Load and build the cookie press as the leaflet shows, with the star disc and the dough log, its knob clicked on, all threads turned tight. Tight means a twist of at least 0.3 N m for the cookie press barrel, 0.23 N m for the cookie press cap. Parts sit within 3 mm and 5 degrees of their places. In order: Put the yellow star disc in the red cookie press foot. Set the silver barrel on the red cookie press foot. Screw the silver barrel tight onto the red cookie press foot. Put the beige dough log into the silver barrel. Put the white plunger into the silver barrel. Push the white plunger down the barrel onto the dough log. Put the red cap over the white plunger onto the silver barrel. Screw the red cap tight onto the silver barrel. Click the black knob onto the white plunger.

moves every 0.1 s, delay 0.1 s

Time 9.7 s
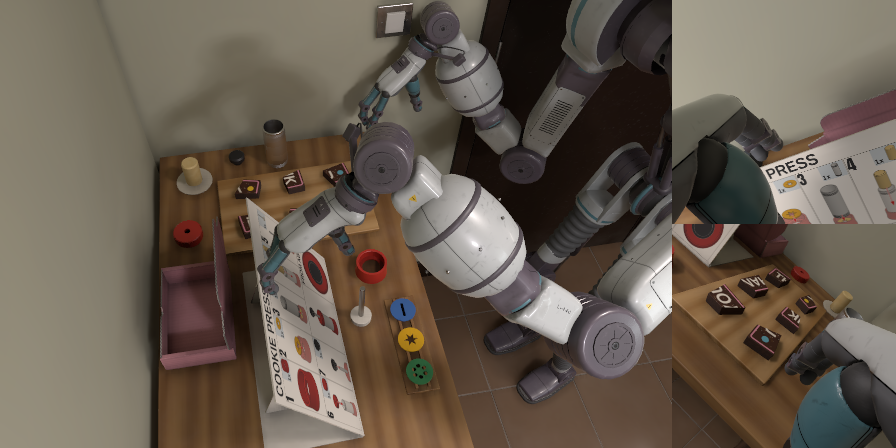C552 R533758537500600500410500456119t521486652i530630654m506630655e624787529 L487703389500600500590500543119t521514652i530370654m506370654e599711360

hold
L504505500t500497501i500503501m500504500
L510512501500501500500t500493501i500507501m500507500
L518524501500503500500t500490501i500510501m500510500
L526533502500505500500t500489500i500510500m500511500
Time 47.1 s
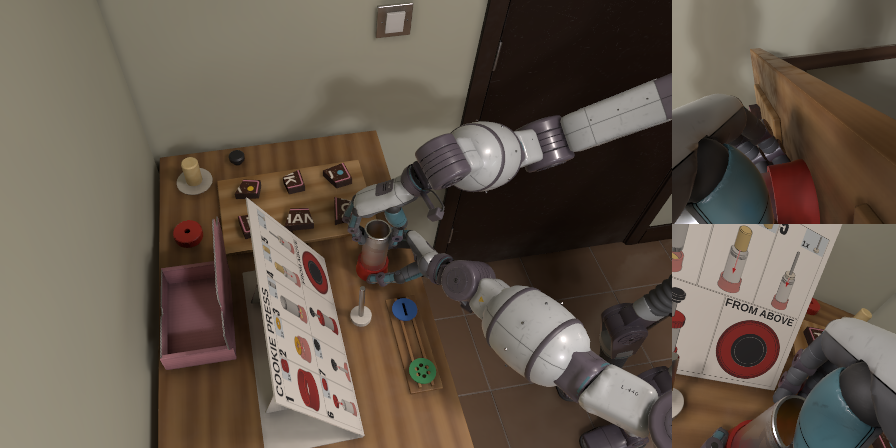C552 R518755440501600496403502526046t522518653i531583654m506587655e621752503 L521780440413550506493500400062t519484653i530401655m506401654e632721324

R501501501502514499500t500501500i500499500m500499500
Rt500499500i500501500m500501500
hold
R500502500501494499500t499500500i500501500m500501500
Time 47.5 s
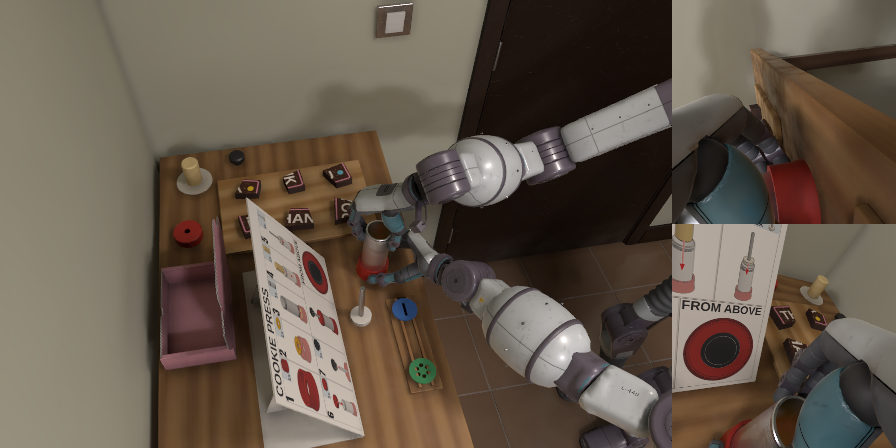C552 R518755440500600497413501549049t522516654i531584655m506588655e620752496 L521780440413550506493500400062t520484653i530401655m506401654e632721324

R500501499501483499500t499499500m500501500
R500501499501469500500t499496500i500503500m500504500
R501501499500456500500t499494499i499511499m500511499
R501501498500447500500t499494499i499517499m500512499e505490545
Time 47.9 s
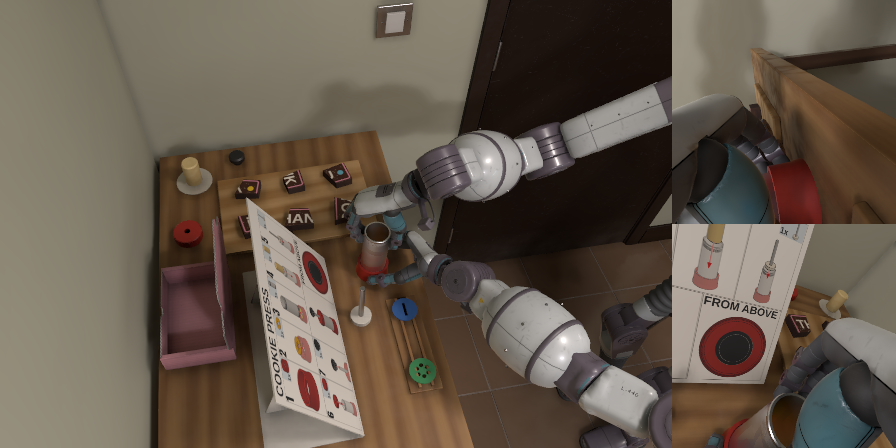C552 R518756439501600499404501529054t522514654i531588655m506590655e621752501 L520780439414550506493500400062t522484653i530401655m506401654e632722324

R501500498499444500500t500498500i499516499
R501499498499444500500t500501500i499507500
R502500498499445499500t500503500i500499500
R502500499499446499500t500504500
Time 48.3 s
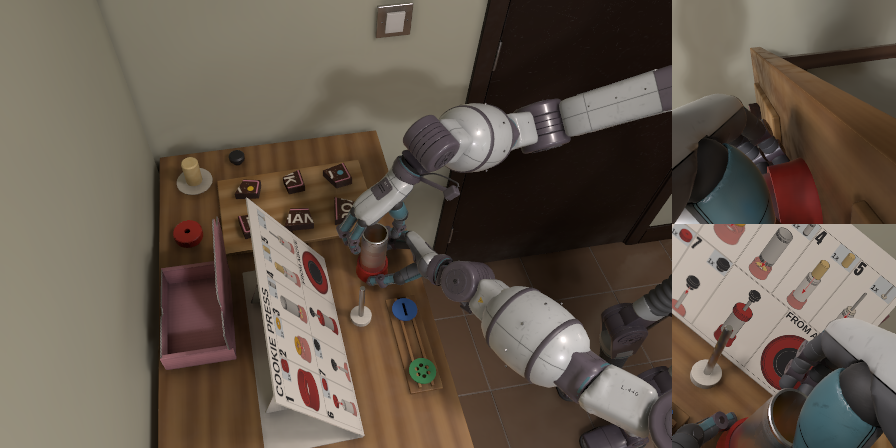C552 R518756439502600501411502455073t521510653i530606654m506602654e621746517 L520780439414550506493500400062t522484653i530401655m506402654e632721324

R502500499499447499500e482479500
R502500499499446499500
R501500499499445499500
R501499500499444499500
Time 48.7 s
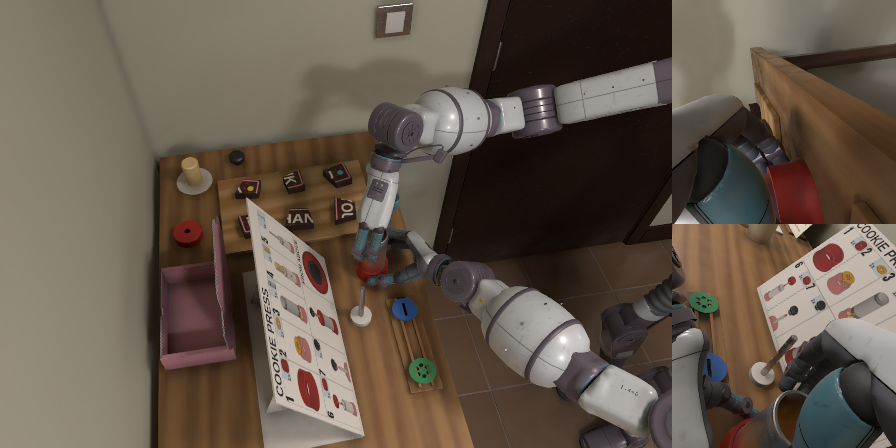C552 R520756439502600502465503406068t521514653i530602654m506602654e614737518 L520780439414550506493500400062t522484653i530401655m506402654e632721324

R501500500500444499500
R501499500500447499500t500502500i500497500m500498500
R501499500500455499500t500505500i500495500m500495500
R501500500500467499500i500495500e481470480
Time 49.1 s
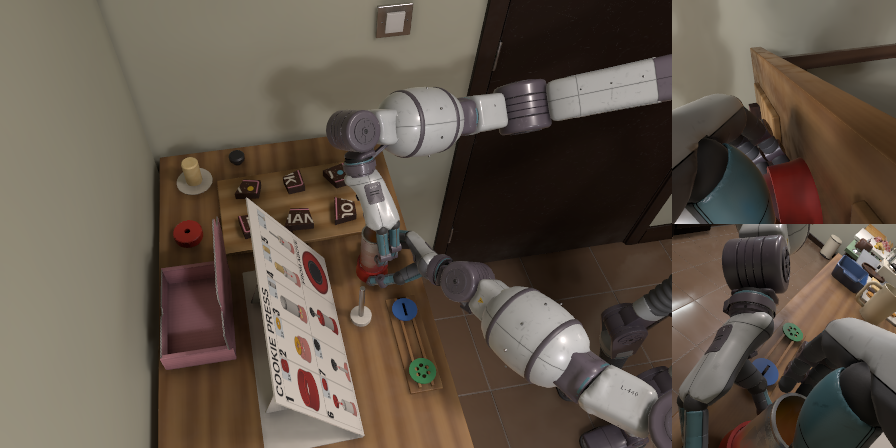C552 R520756439500600502540502408067t521514653i530602654m506602654e602724507 L520780439414550506493500400062t522484653i530401655m506402654e632721324

R501500500501482499500t500499500i500495500m500495500
R500499501t499499500i500495500m500495500
Rm500495500 Lt500473496m500511497
R500499500500500500500i500496500m500495500
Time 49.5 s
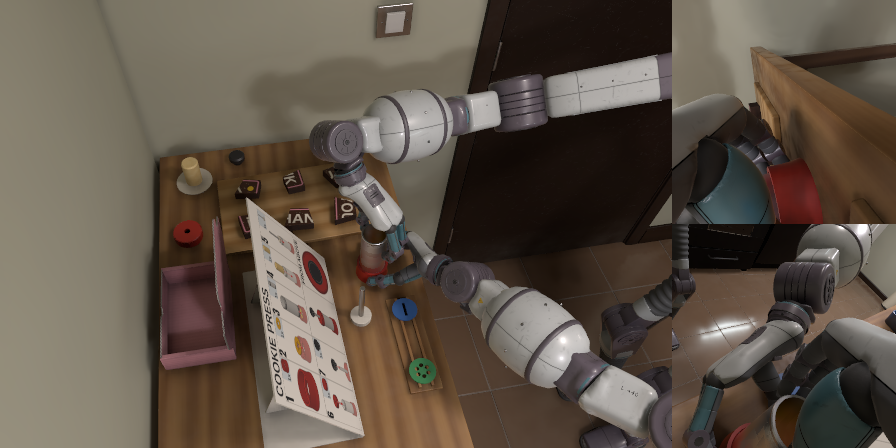C552 R520756439500600502566502424060t522514653i530594654m506594654e597716501 L520780439414550506493500400062t522485653i530402655m506402654e632721324

Ri500496500m500495500
Ri500496500m500495500
Ri500496500m500495500
R500500500500501500500i500497500m500495500
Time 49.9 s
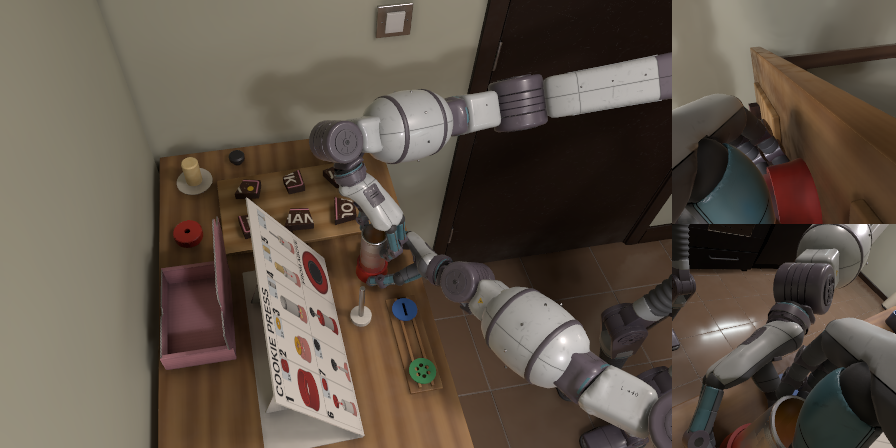C552 R520756439500600502565502424055t522514653i530590654m506589654e597716501 L520780439414550506493500400062t522485653i530402655m505402654e632721324

R499500499500510500500i500497500m500495500
R499501499500522500500i500497501m500501500
R499501500500536500500i500497501
R499500500499548500500i500496500e526528540
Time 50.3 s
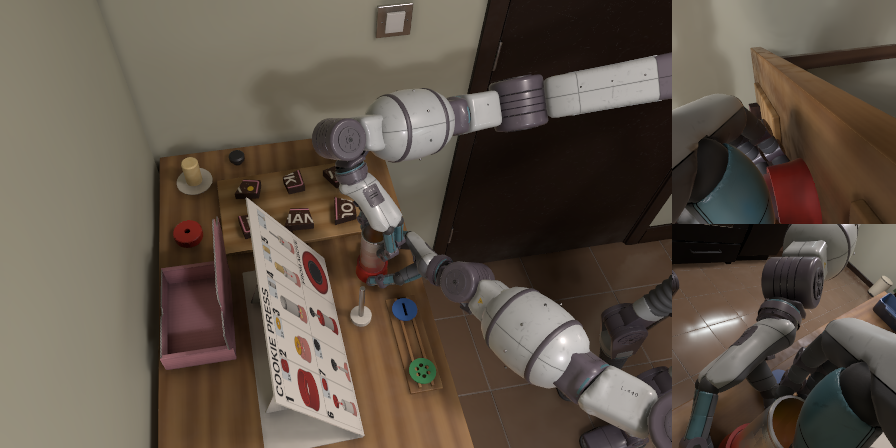C552 R520756439501600503554502416052t521513653i530586654m506586655e599719504 L520780439414550506493500400062t522484653i530402655m505402654e632721324

R499500501499553500500i500494500
R498499501499554501500t500511499i500494498m500497499
R498500500499553501500t501520498i500489497m500493498e531533523
R497500500498552501500t502528496i499485495m500490497e529536510
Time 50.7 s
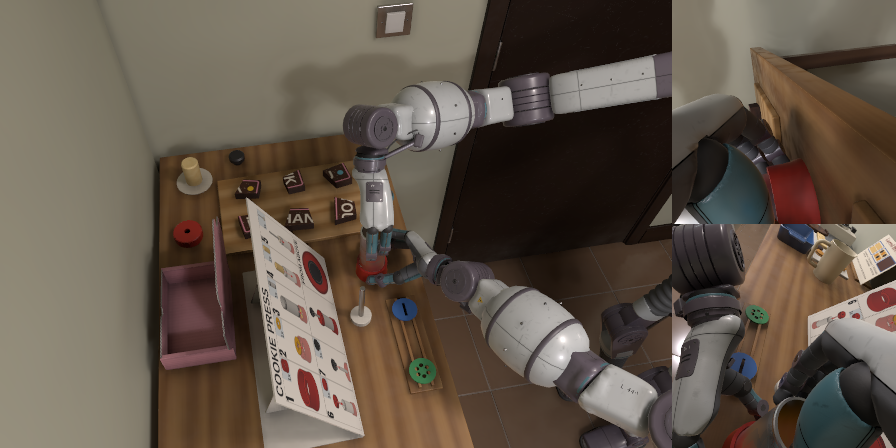C552 R520756439503600503487503401049t521515653i530582655m506588655e609729519 L520780439414550506493500400062t520484653i530402655m505401654e632721324

R498500500499552501500i499485495m500489497
R498500501500553501500t502527496i499483495m500487497
R497500503500554501500e514521491
R498501503500555501500
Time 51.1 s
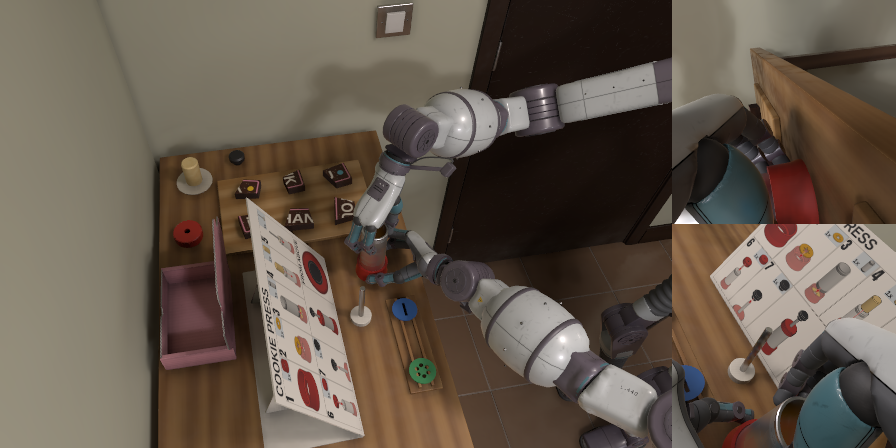C552 R519756438503600500418503443045t522519653i530582654m505588655e620743520 L520780440414550506493500400062t518484653i530402655m505400654e631721324

R498501503500555501500 Lt506474496m501513497
R499502502501556500500
R499502502501552500500e492505462
R500502502502543500500
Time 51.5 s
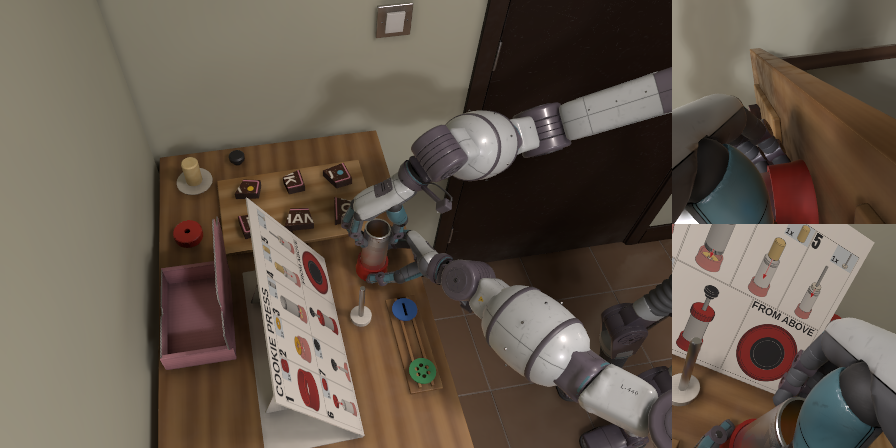C552 R518756439502600496401502516045t522519653i530581654m505588655e620749507 L521780440413550506493499400062t518484653i530402655m506400654e632721324

R500502503502529500500t500515498i500491498m501493498e491497478 Lt507473496
R501502501502515499500t500501500i500499500m500499500
Rt500499500i500501500m500501500
R500502501
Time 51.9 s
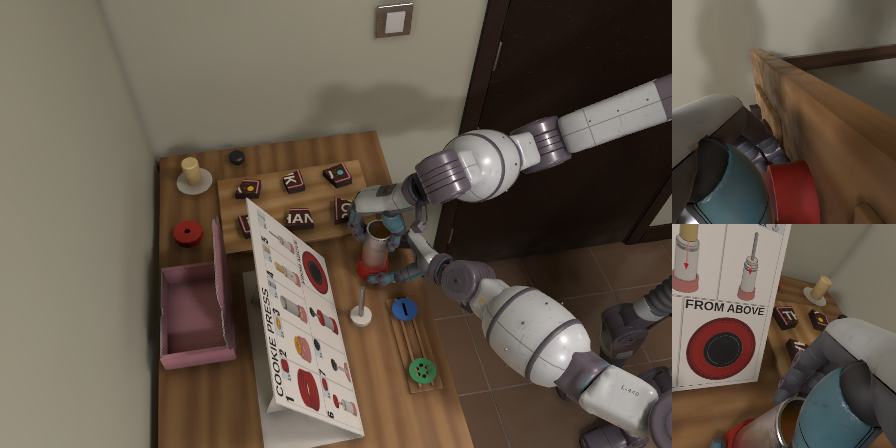C552 R518756440500600497413502548046t523518653i530582655m506588655e618748501 L521780440413550506493500400062t519484653i530401655m506401654e632721324

R500502501501494500500t499500500i499501500m500501500
R500501500500483500500t499499500m500501500
R500501500500469500500t499496500i499503500m500504500
R500500500500456500500t499494499i500511499m500510499
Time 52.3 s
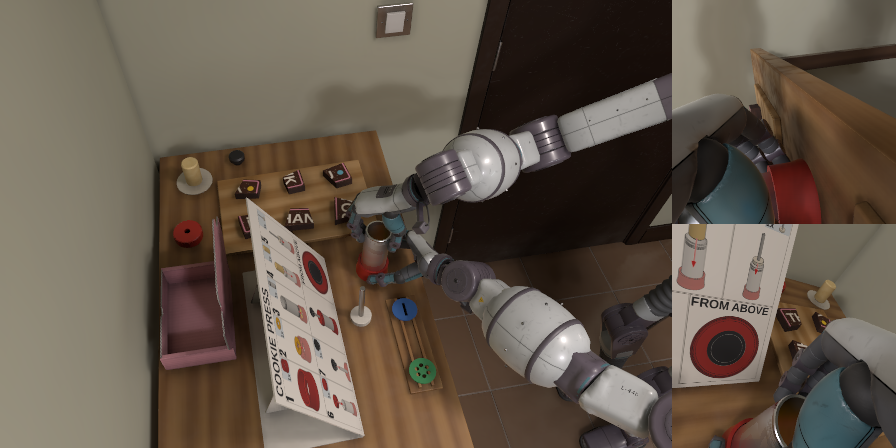C552 R518756439500600498409501540051t523516654i530586655m505590655e618748503 L520780439413550506493500400062t521484653i530401655m506401654e632721324

R501500499500447500500t499492499i500518499m500512499
R502500498500444500500t499497500i500517499
R502500497499444500500t500501501i500508500m500503500
R502500498499446500500t500504500i500499500
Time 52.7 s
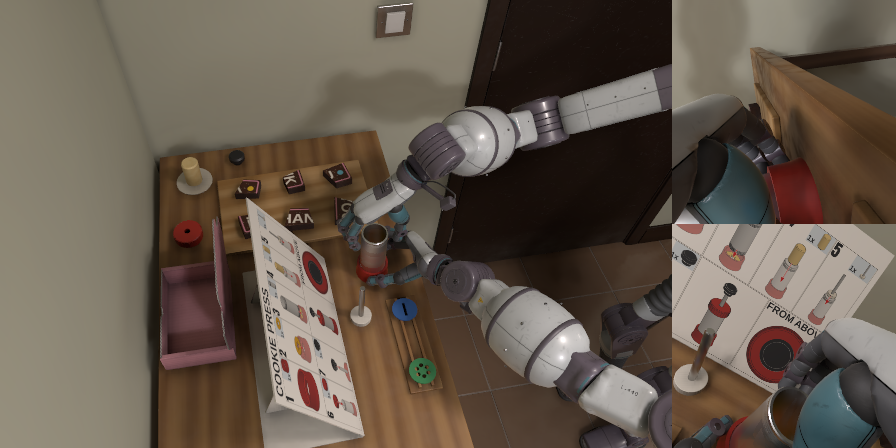C552 R518756439502600501406502465074t522509653i530605654m505602655e620743521 L520780439414550506493500400062t523484653i530401655m506402654e632721324

R502500499499448499500t500504500
R501499499499449499500t500503500
R501500499499449499500
R501500500499448499500 Lt501473496
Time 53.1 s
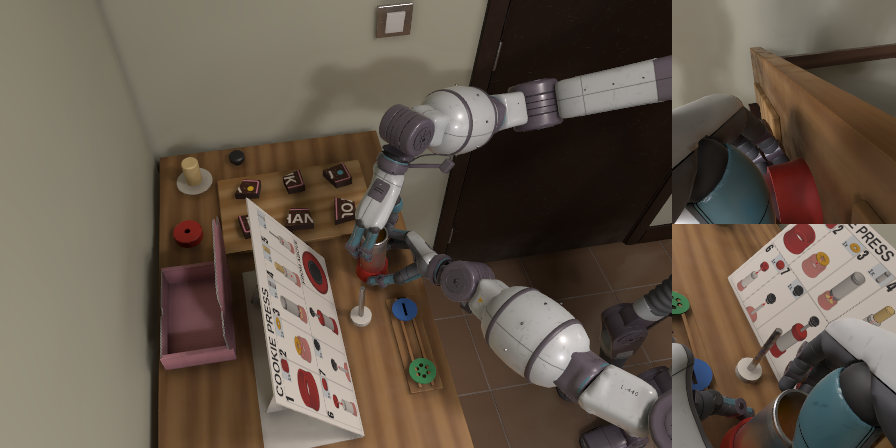C552 R519756439502600502454503411068t522513653i530602654m505602655e614734522 L520780439414550506493500400062t523484653i530401655m506402654e632721324

R501500500499446499500
R501499500499445499500
R501500500500445499500i500498501m501498500
R501500500500453499500t500504500i500495501m501495500
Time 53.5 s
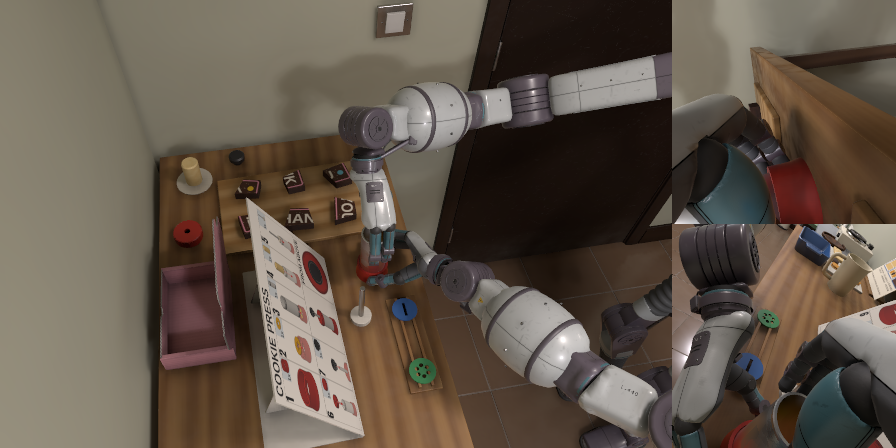C552 R520756439501600502517502402067t522514653i530602654m505602655e605726514 L520780439414550506493500400062t523484653i530401655m506402654e632721324

R501499499500463499500i500495500m500495500
R501499500501478500500t500504500i500495500m500495500e488481485
R500499500501491500500t499499500i500494500m500495500
Ri500495500m500495500
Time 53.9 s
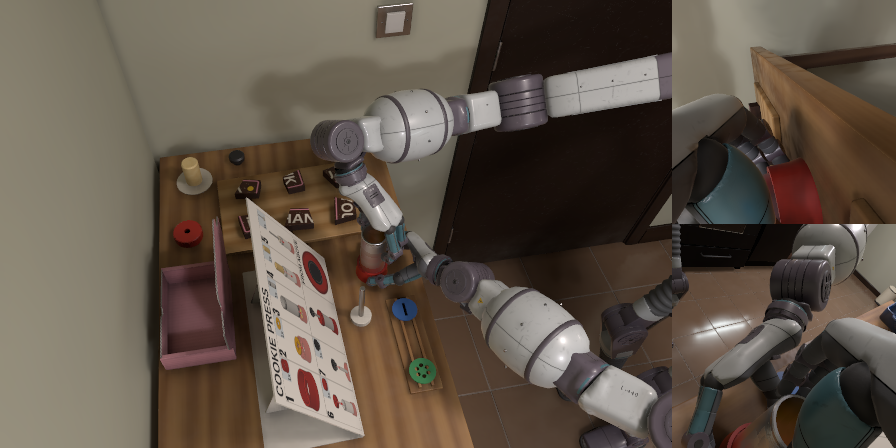C552 R520756439500600502564501423061t523515654i530597655m506596655e597716502 L520780439414550506493500400062t523485653i530402655m505402654e632721324

Ri500494500m500495500
Ri500494500m500495500
Ri500494500m500495500 Lt500473496
Ri500494500m500495500
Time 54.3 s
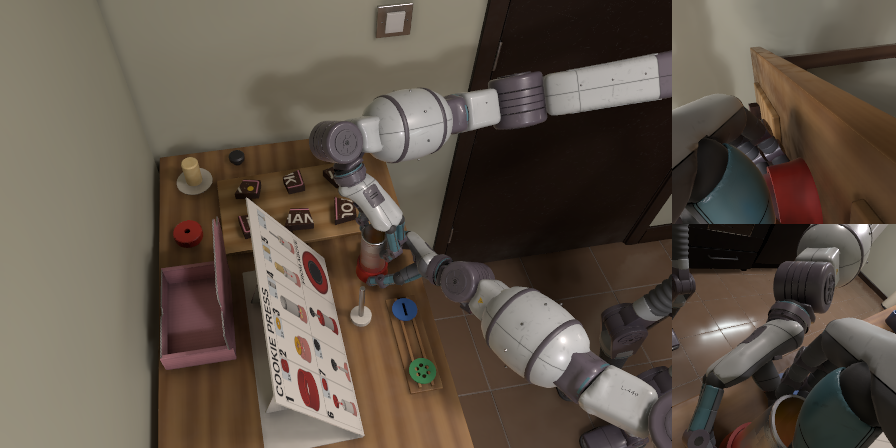C552 R520756439500600502565502424055t522514654i530590655m506590655e597715502 L520780439414550506493500400062t523485653i530402655m505402654e632721324

Ri500494500m500495500
R500500500500510500500i500494500m500499500
R500500499500523500500t500510499i500495499m500497499
R499501500500538500500t501521498i500491497m500495498
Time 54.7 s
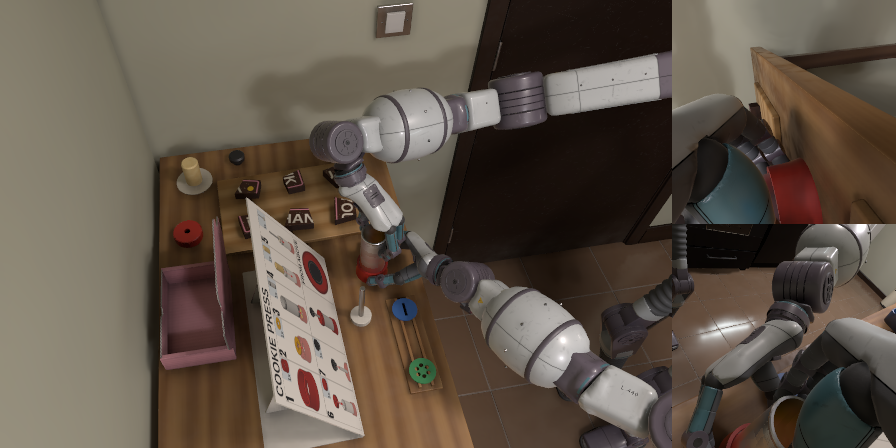C552 R520756439500600503562502421051t522513654i530583655m506586655e597716503 L520780439414550506493500400062t522485653i530402655m505402654e632721324

R498501500499549500500t502530496i499485495m500491497
R498500501499555500500i499484495
R498500500499555501500t502529495i499482495m500488497e533534532
R498500501499554501500e534544511
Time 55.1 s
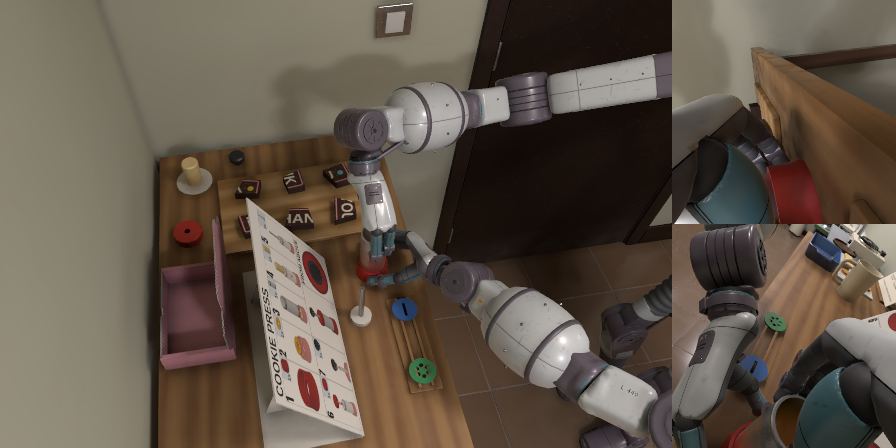C552 R520756438502600503504503400047t521517653i530583655m505586655e606726516 L520780439414550506493500400062t521484653i530402655m505401654e632721324

R498500501499554501500e532543501
R498500502499549501500m501488496
R498500502500541501500
R499500502500528500500t501515498i500491497m501494498
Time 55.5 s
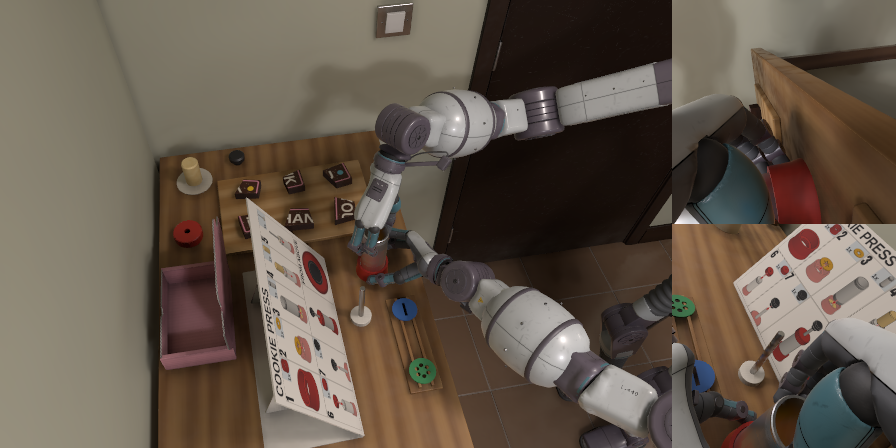C552 R519756438503600500436502423046t521517653i530583655m505586655e618741520 L520780439414550507493500400062t520484653i530402655m505401654e632721324

R500500501501514500500t499500500i500499500m499500500
Rt500499500i500501500m500501500
R500501501
R500501501501495500500t501500500i500501500m500501500
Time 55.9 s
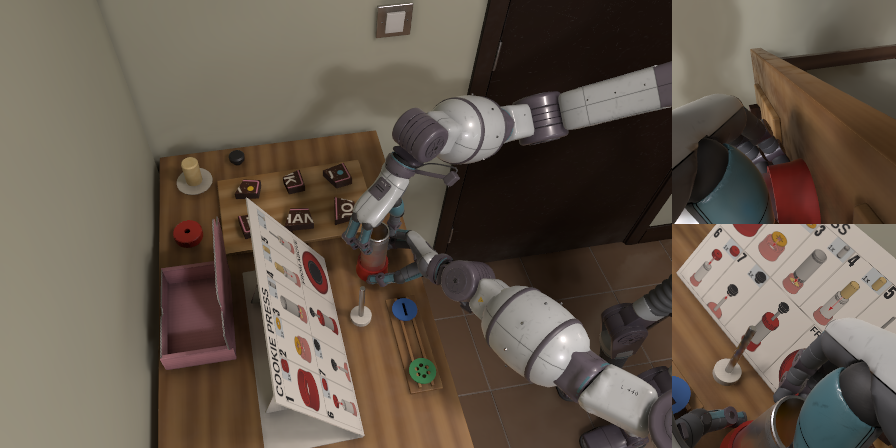C552 R518756438502600499419501442050t521515654i530585655m505588655e621744519 L520780440414550506493500400062t520484653i530402655m506401654e632721324

R500501501500485500500t500499500
R501501500500474500500t500495500i500504500m500505500
R501501500500464499500t499493499i499512499m500512499
R501501499500462499500t500503499i500498499m501494499
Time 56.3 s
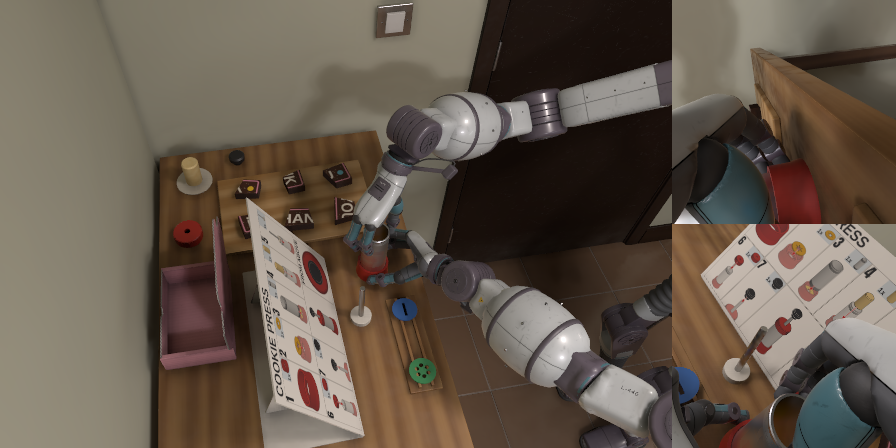C552 R519756439502600500431501427054t522514654i530588655m505590655e619742520 L520780439414550506493500400062t521484653i530402655m506401654e632721324

R500500500500467500500t500504500i500499500m501494500
R500500499500477500500t500504500i500501500m501495500
Rt500507500i500499500m500500499
Rt501516498i500491498m500496498
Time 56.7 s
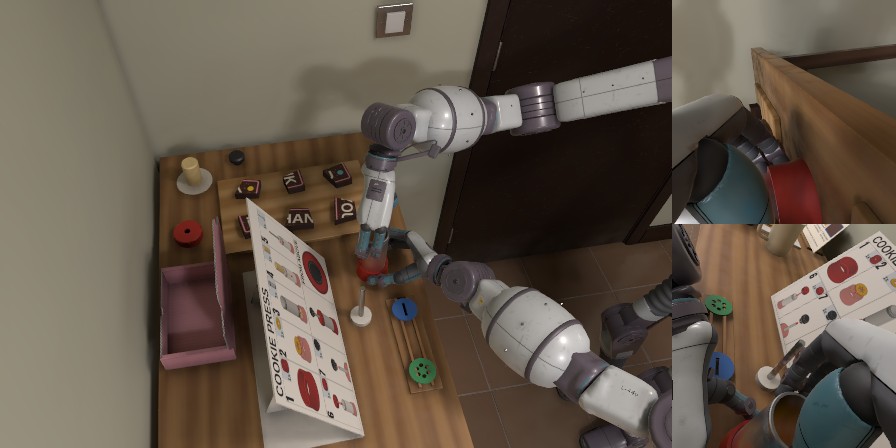C552 R519756438501600501470502405054t522515653i530590655m506589655e613736519 L520780439414550506493500400062t521484653i530401655m506401654e632721324

Rt501525497i500484497m500493498
R500500500t502526496i500485497m501490498
R500500500500505500500t502526495i499484496m501488497
R499500500500515500500t502526495
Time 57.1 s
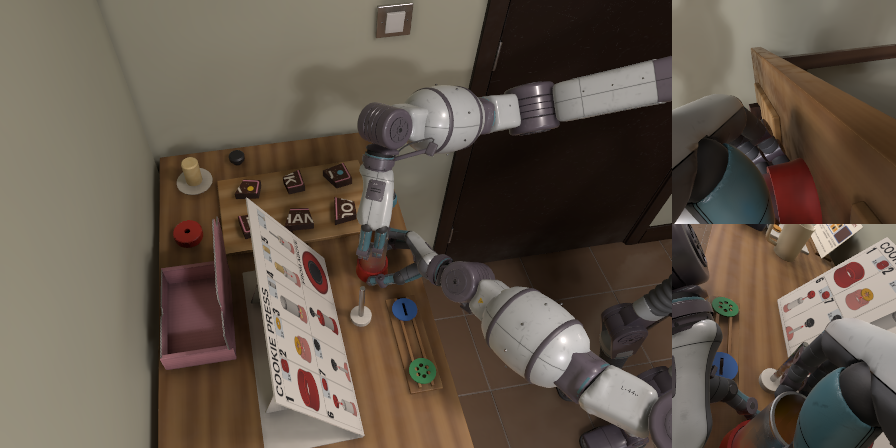C552 R519756438502600501472502404048t522520653i530588654m506590655e613735518 L520780439414550506493500400062t522484653i530402655m505401654e632722324

R498500501500527500500i499484496
R496500502500537500500e516517505
R496501503500544500500e516520501
R496501503500546500500
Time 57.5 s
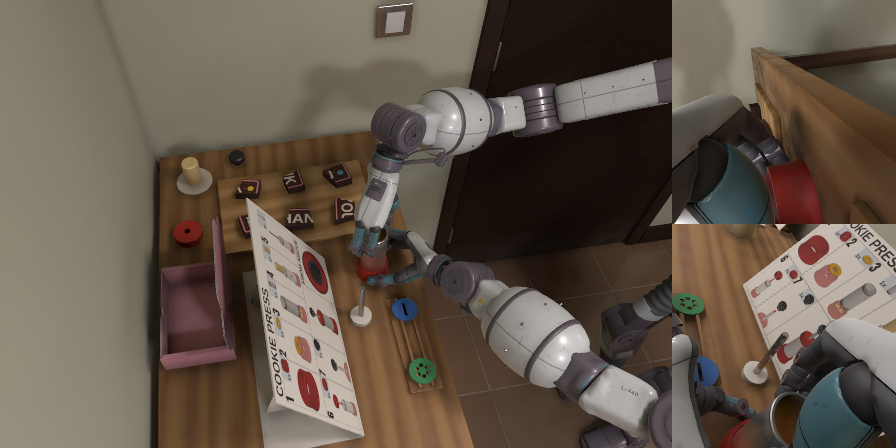C552 R518756439503600501442502418048t522520653i530587654m506589655e617740520 L520780439414550506493500400062t521484653i530402655m505401654e632721324

R496501503500542500500
R497501503500535501500
R497501502501523501500
R498501502501511500500
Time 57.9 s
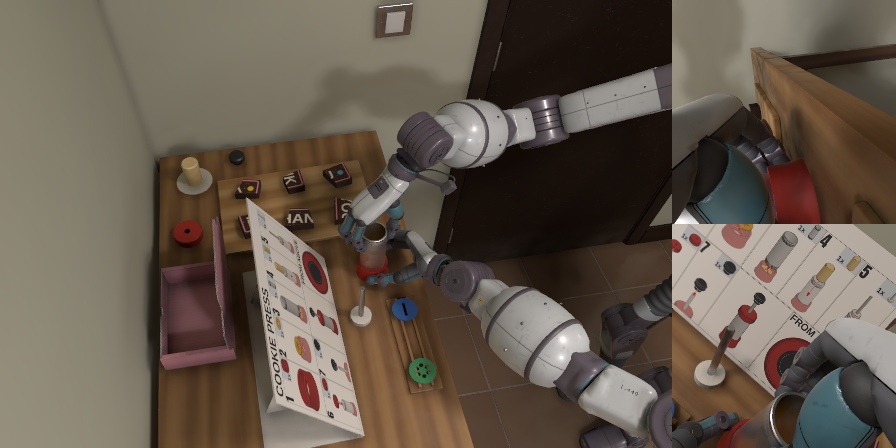C552 R517756439503600498407502464047t522520653i530587654m506589655e621746517 L520780439414550506493500400062t520484653i530402655m505401654e632721324

Lt504473496
hold
hold
R499501501501506501500
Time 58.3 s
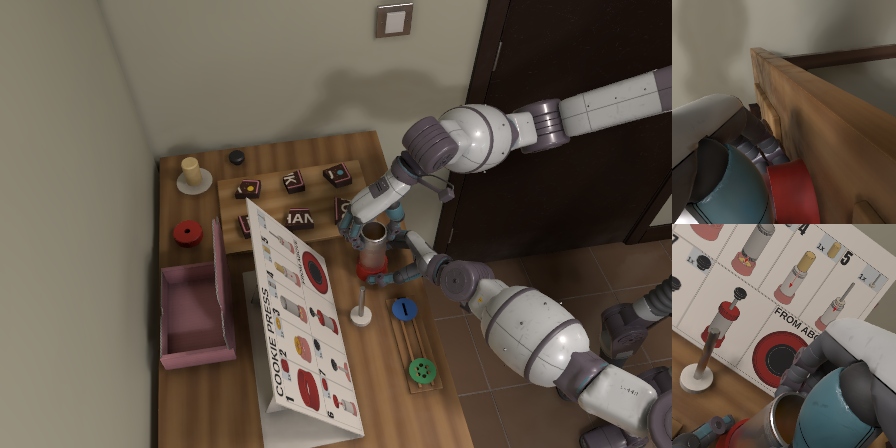C552 R517756439503600498404502473047t522520653i530587654m506589655e621747515 L520780439414550506493500400062t520484653i530402655m505401655e631721324

R499501501500514501500
R499501502500522500500
R498501502500527500500 Lt505473496
R498501501501526500500
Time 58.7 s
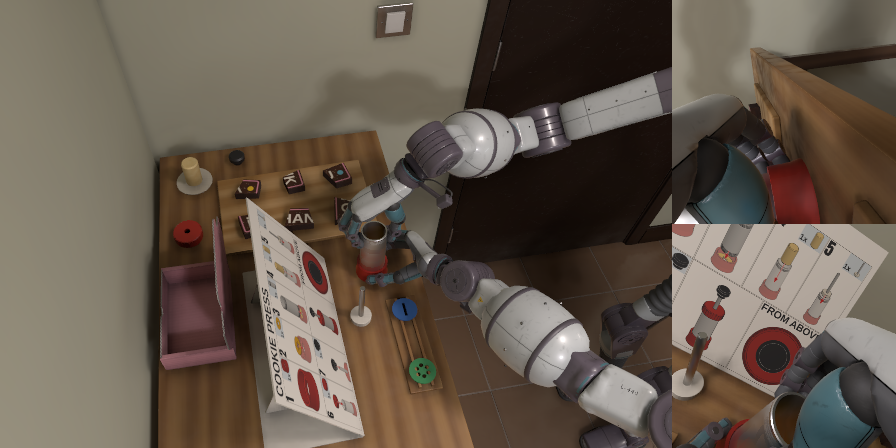C552 R517756440502600498400502490047t522520653i530587654m506589655e621748512 L520780439414550506493500400062t519484653i530402655m505401655e631721324

R499501501501520500500
R499501502501511500500
hold
hold
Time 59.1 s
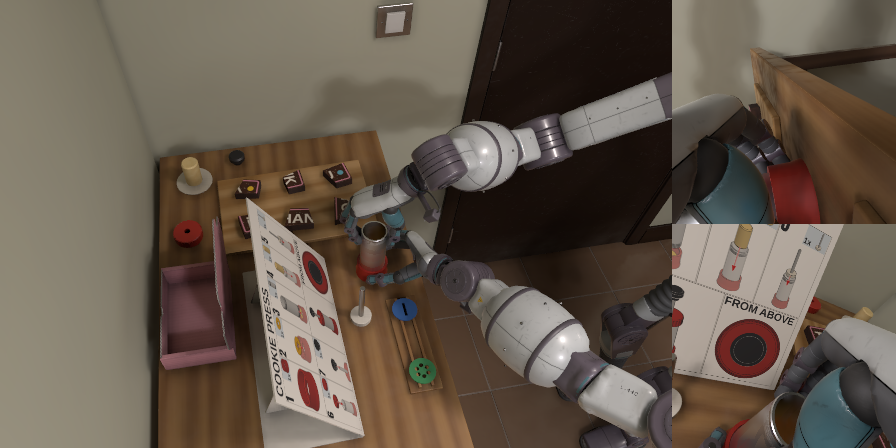C552 R517756440502600497402502519047t522520653i530587654m506589655e621750505 L520780439414550506493500400062t520484653i530402655m506401655e631721324

Rt500527495
R499501501501501501500 Lt506473496
R499501501501507501500
R499501501501514500500
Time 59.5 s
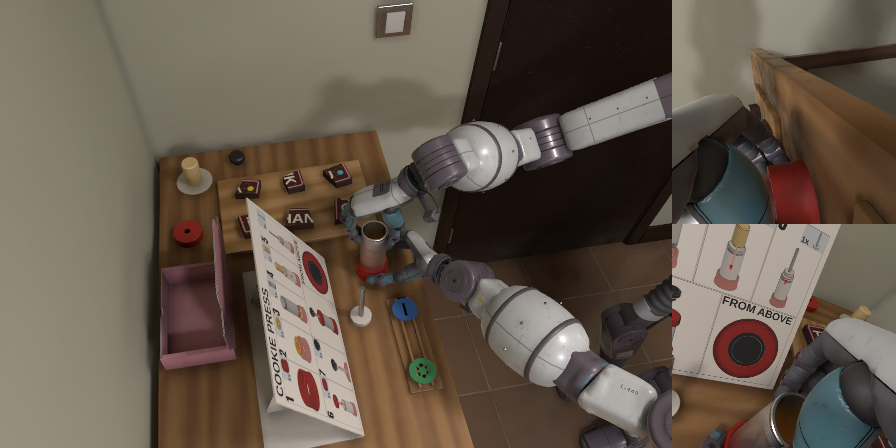C552 R517756440502600497402502520047t522520653i530587654m506589655e620750505 L520780439414550506493500400062t520484653i530402655m506401655e631721324

R499501502500522500500
R499501502500527500500e494499478
R499501502501525500500
R499501502502519500500
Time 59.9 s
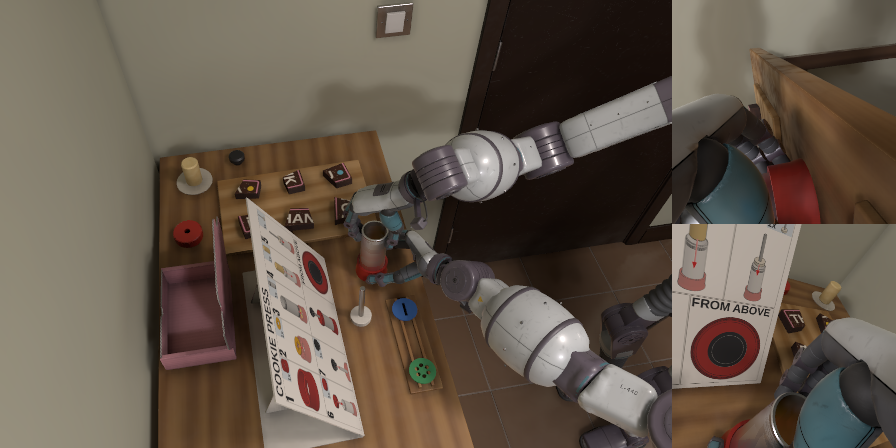C552 R517756440501600496411503546047t521520653i530587654m506589655e619751498 L520780439414550506492500400062t520484653i530402655m506401654e631721324

R500501502502511500500 Lt507473496m500513497
R500501501501505500500t507528495
hold
hold
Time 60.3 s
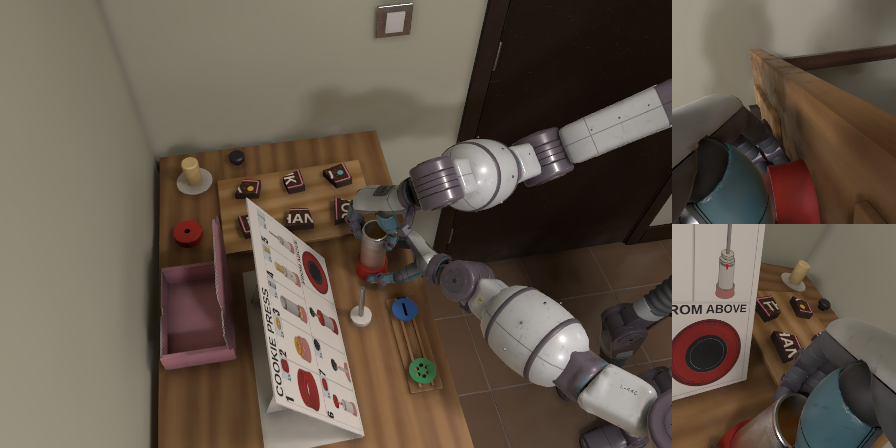C552 R517756440500600497421502561047t516519653i531585654m506589655e618750493 L520780440414550507492500400062t520484653i530402655m505401654e631720324

Rt507521497i499490497m500491497
Rt502507499i500497499m500497499
Rt499500500i500501500m500501500
R500501502501499500500t499500500 Lt508473496
R500501501501488500500t499500500i500501500m500502500
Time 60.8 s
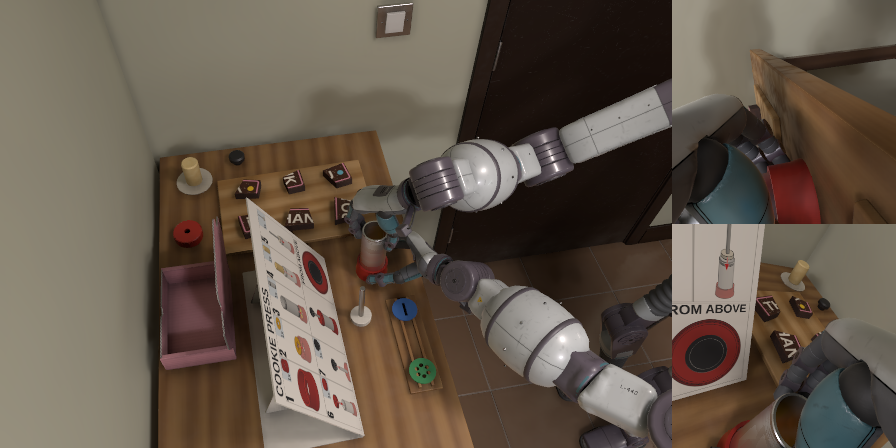C552 R517756440500600497421502562050t517517653i531586654m506589655e618750493 L520780439414550507492500400062t521484653i530401655m505401654e631720324

R499501500500474500500i500501500m500502500
R499500499500459500500t499500500i500503500m500504500
R500500499500448500500t501498500i499509500m500508500e509495548
R501499498499443500500t503495500i499513500m500510500
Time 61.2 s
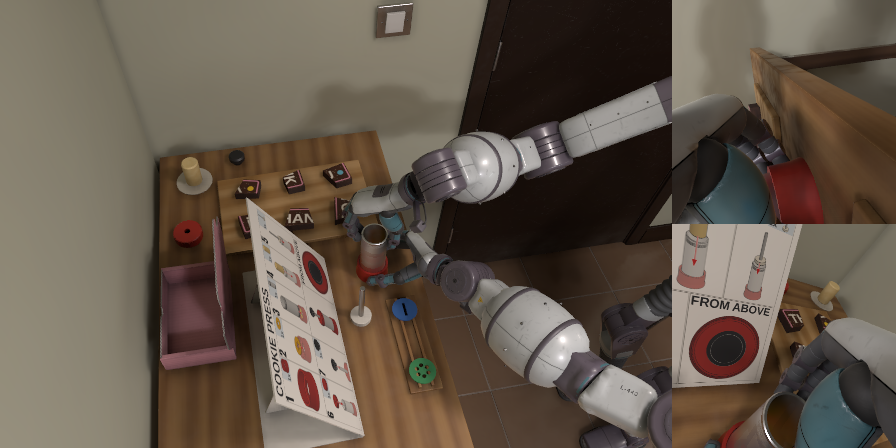C552 R516757440502600499406502534055t517514653i531588654m506592655e620750501 L520780439414550506493500400062t524484653i530401655m505402654e631721324

R501499497499443500500t505503500i499498500m500496499 Lt502473496
R501500497498451501500t504504500i500496500m500494499
R501499498498463501500t502503500i500496500m500495499
R501499499498479500500i500497500m500496500
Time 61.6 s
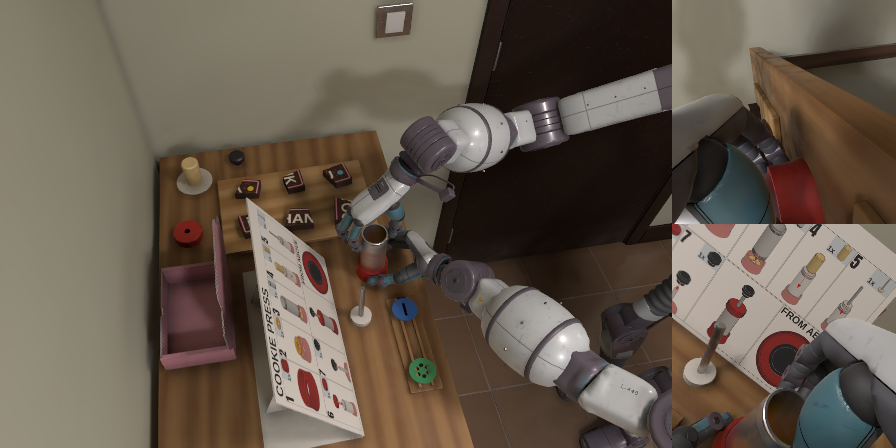C552 R517757440502600501408502461057t521515653i530593654m506594654e620745517 L520780439414550506493500400062t524484653i530401655m505402654e632721324

Ri500501500m500496500
R500500499
R500500499499499500500m500496500
Rm500496500 Lt501473496m501511497
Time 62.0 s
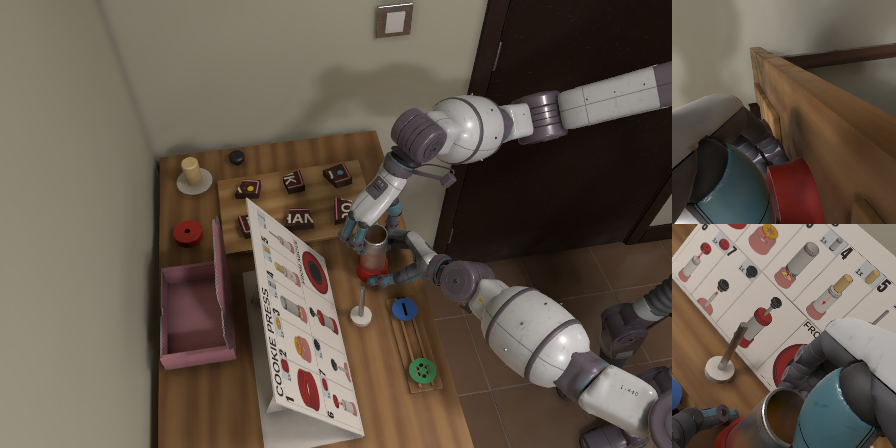C552 R517756440502600500416502445055t521515653i530593654m506589654e620744519 L520780439414550506493500400062t523484653i530401655m505402654e632721324

Rm500500501
Rt500508500i500496500m499500500
Rt501517499i500491499m500497499
R500501500500504500500t501525497i500486498m500493498
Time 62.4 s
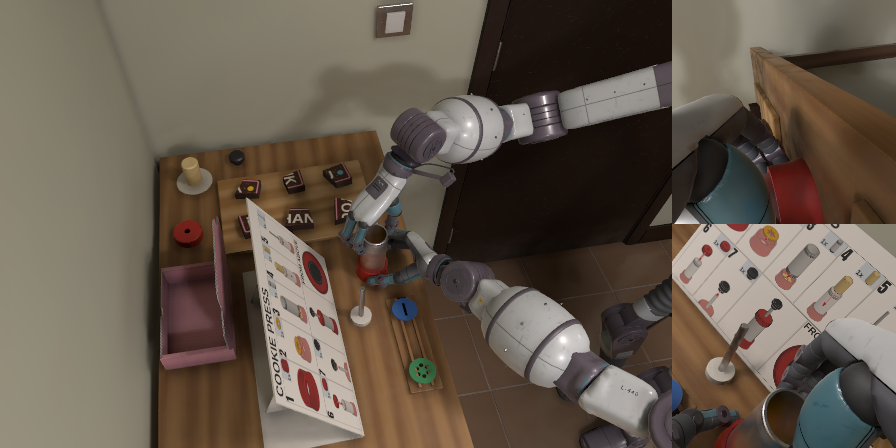C552 R517756439502600499417501444051t521518653i530592654m506588655e620744519 L520780439414550506493500400062t523484653i530401655m505402654e632721324

R501500501500514500500t502525496i499485497m500492498
R501500501500525500500t502527495i499482496m500489497
R501500501500530500500t504527495
R501500501500528500500t508526495
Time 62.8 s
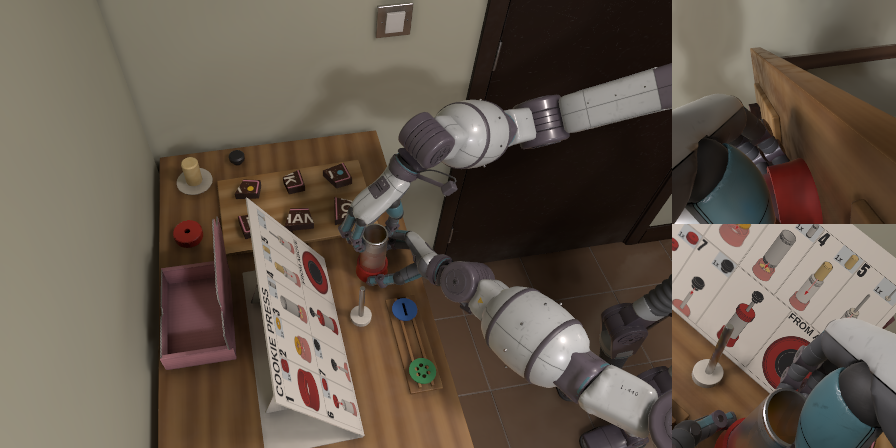C552 R517756440502600499406501465047t516521653i531590654m505587654e621746518 L520780439414550507493500400062t522485653i530402655m505402654e632721324

R501500500500517500500t511527495
R500500500501507500500
Rt514527495
hold
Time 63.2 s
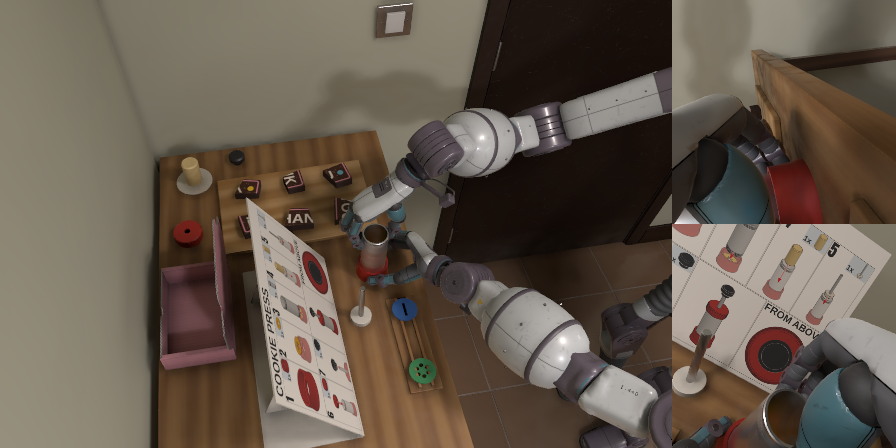C552 R517756440501600498401501483046t513522652i531589654m505587654e622748514 L520780439414550508492501400062t521485654i530402655m506402654e631720324

Rt510517498i499489498m500493498 Lt501482498i500510499m500507498
Rt502504500i500497500m500498500 Lt500496500i500502500m500502500
Rt500499500i500501500m500501500 Lt500501500i500499500m500499500
hold
Rt501499500i499501500m500501500 Li500499500m500499500
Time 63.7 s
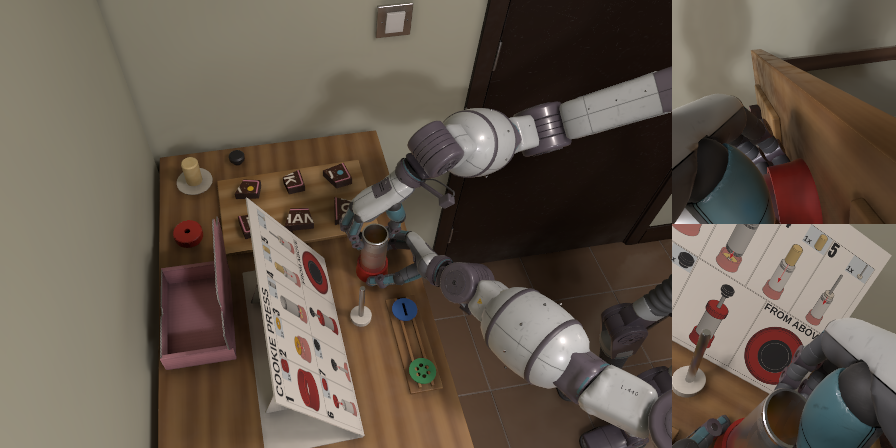C552 R517756440501600498401501483048t513520653i532591655m505587655e622748514 L520780439414550507492500400065t521487654i530401655m505401654e631720324

Rm500501500 Lt500501500m500499500
R500497500t500496500i500503500m500504500 Lt500503500i500497500m500496500
R501489501t504493500i500508499m500511499 Lt500506500i500493500m500492500
R501476501t506493501i499512500m500513500 L503498500t500508500i500488500m500490500
